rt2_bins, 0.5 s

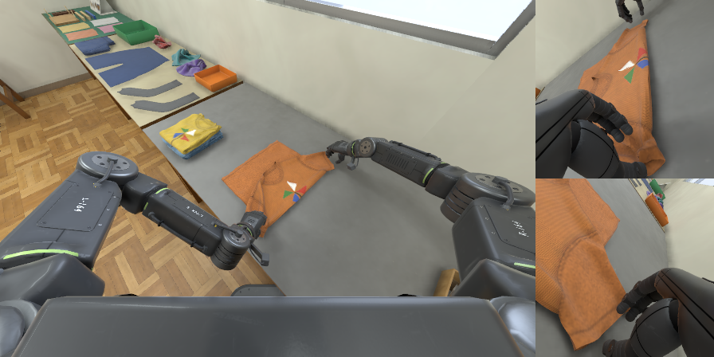R 647 -285 819, 19 -7 -98, 75 65 11, 30, tips 13 18 105, 18 61 105, 3 61 105, -11 61 102, -23 63 92. L 330 27 829, 8 -5 -99, -93 35 -10, 32, tips 12 -18 105, 17 -62 106, 4 -62 105, -11 -62 102, -23 -64 92. Base. Head 0 54. Camera 126 0 1401, 58 0 -82, 0 -100 0

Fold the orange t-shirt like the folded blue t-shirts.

0 128 129 156 133 131 120 134 128 125 128 128 131 128 128 130 128 128 131 128 128 130 128 135 130 158 130 128 77 131 128 130 128 128 126 128 128 126 128 128 126 128 128 125 128 128 128 128 128 128
